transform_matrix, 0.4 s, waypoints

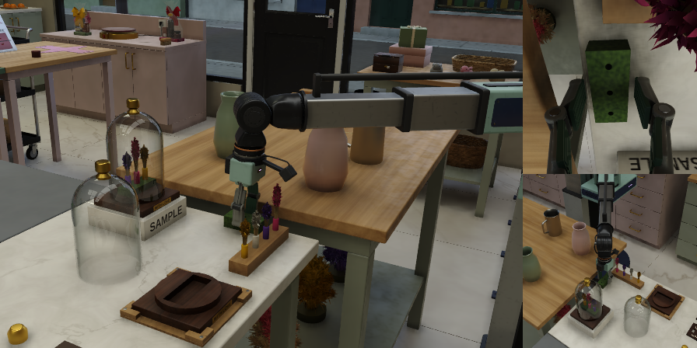R 514 -639 -10, 0 -4 -100, 100 4 0, 49. Base. Camera 1461 -123 490, -84 -42 -35, -46 89 3
matrix: -0.037 0.999 0.002 0.514 0.998 0.037 -0.044 -0.639 -0.044 0.001 -0.999 -0.010; gripper: 0.049
base: 0.000 0.000 0.000

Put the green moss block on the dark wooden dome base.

matrix: -0.037 0.999 0.003 0.514 0.999 0.037 -0.040 -0.639 -0.040 0.001 -0.999 -0.010; gripper: 0.028
base: -0.001 0.000 0.000
